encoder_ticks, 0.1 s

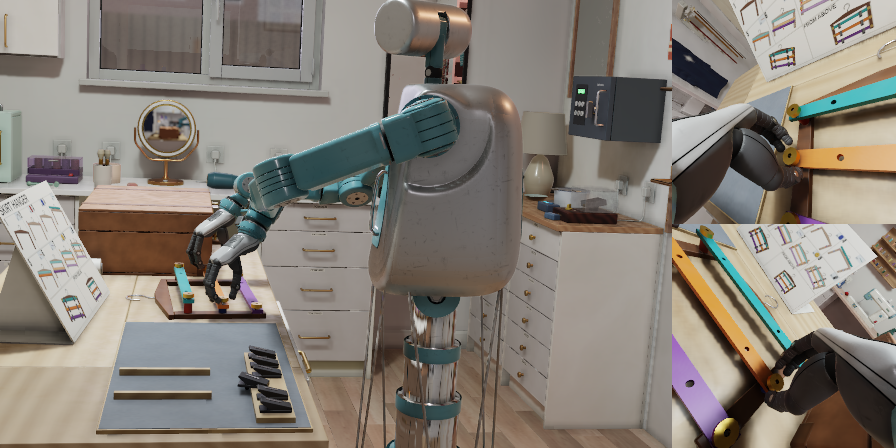R joints 42 35 -38 74 59 -56 -19, 566 -253 55, 0 0 -100, 82 57 0, 33, tips 15 23 124, 24 71 125, 6 71 125. L joints 71 3 -101 79 44 -102 137, 462 49 50, 1 1 -100, -58 -82 -1, 34, tips 14 -23 124, 24 -72 126, 6 -71 125. Torso joints 409. Base. Camera 45 2000 530, 9 -98 -15, -99 -10 5
2524,2445,1612,2893,2715,1408,1837,33,15,23,124,24,71,125,6,71,125,2856,2084,897,2949,2543,888,3603,34,14,-23,124,24,-72,126,6,-71,125,409,0,0,2048

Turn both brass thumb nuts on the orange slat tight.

2522,2441,1611,2884,2715,1416,1830,33,15,23,124,24,71,125,6,71,125,2856,2084,897,2949,2543,888,3603,34,15,-22,124,24,-71,126,7,-71,125,409,0,0,2048
